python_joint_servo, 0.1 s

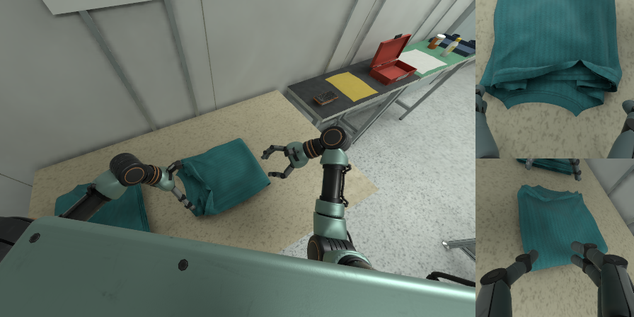R joints 14 -2 104 48 -112 -10, 456 -58 127, -6 72 -70, 86 39 33, 49, tips 0 -34 146, 12 33 147, -12 33 147. L joints -24 47 133 53 -73 65, 355 248 70, 26 -36 -90, -81 -59 0, 126, tips 0 101 126, 12 -101 130, -12 -102 129. Torso joints 726. Base. Head 9 57. Camera 121 12 674, 53 8 -84, 15 -99 0
right.servo_j([0.238, -0.039, 1.813, 0.841, -1.959, -0.173])
right.gripper.move(0.049)
right.move_thumb(0.000, -0.034, 0.146)
right.move_index(0.012, 0.033, 0.147)
right.move_middle(-0.012, 0.033, 0.147)
left.servo_j([-0.415, 0.815, 2.319, 0.923, -1.281, 1.132])
left.gripper.move(0.126)
left.move_thumb(0.000, 0.101, 0.126)
left.move_index(0.012, -0.101, 0.130)
left.move_middle(-0.012, -0.102, 0.129)
torso.move(0.726)
base.move(0.000, 0.000, 0.000)
head.move(0.148, 1.000)

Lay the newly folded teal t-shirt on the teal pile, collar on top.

left.servo_j([-0.377, 0.849, 2.351, 0.950, -1.330, 1.186])
left.move_thumb(0.000, 0.102, 0.125)
left.move_index(0.012, -0.102, 0.129)
left.move_middle(-0.012, -0.103, 0.128)
